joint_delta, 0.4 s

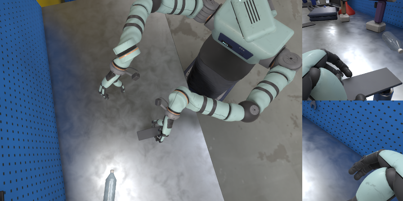R joints 136 65 -95 66 -112 81 -135, 748 -253 188, 17 30 -94, 87 -50 0, 53, tips 13 6 105, 18 72 105, 3 72 105. L joints 115 25 -65 65 69 -102 162, 758 -38 85, 54 -41 -73, -61 -79 0, 22, tips 14 -15 91, 13 -62 92, 5 -38 53. Torso joints 80. Camera 828 2 933, -20 -16 -97, -64 77 0

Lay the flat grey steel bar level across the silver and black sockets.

R500499500499500500500501t500500500i500500500m500500500 L485506497516482527486484t501488497i502512496m500500500
